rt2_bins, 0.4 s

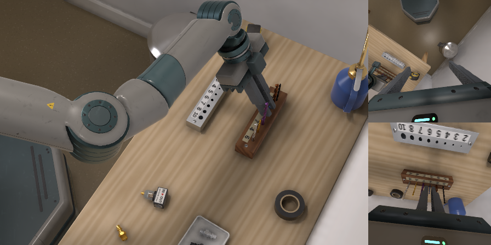R 817 -305 924, 35 -36 -87, 71 71 -1, 10. L 709 47 1134, 0 0 -100, 0 100 0, 128. Camera 491 -900 2021, 11 48 -87, 97 -26 -2

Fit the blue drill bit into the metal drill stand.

0 128 128 127 127 127 128 254 128 128 128 128 128 128 0
